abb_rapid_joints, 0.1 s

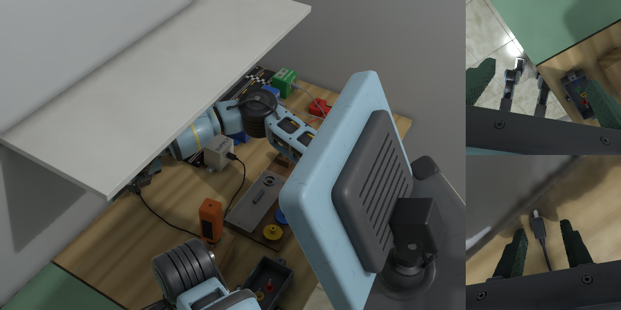R joints -46 111 71 77 75 -78 85, 551 -616 35, 9 -34 -94, -96 -28 1, 41. L joints 152 7 -89 77 -64 100 -108, 499 -11 277, 0 0 -100, 0 -100 0, 110. Torso joints 289. Base. Camera 528 382 1083, -17 -70 -70, -97 24 0
T_ROB_R: MoveAbsJ [-46.1,110.9,70.5,77.1,75.0,-78.3,84.7], vmax, fine, tool0;
T_ROB_R: g_MoveTo 40.7;
T_ROB_L: MoveAbsJ [152.1,7.5,-89.4,76.8,-64.0,99.9,-108.2], vmax, fine, tool0;
T_ROB_L: g_MoveTo 110.0;
Set_torso [289.1];
Set_base [0.0,0.0,0.0];

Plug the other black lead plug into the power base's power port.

T_ROB_R: MoveAbsJ [-47.4,111.3,69.8,76.5,75.0,-76.3,85.1], vmax, fine, tool0;
Set_base [0.2,-0.2,0.0];
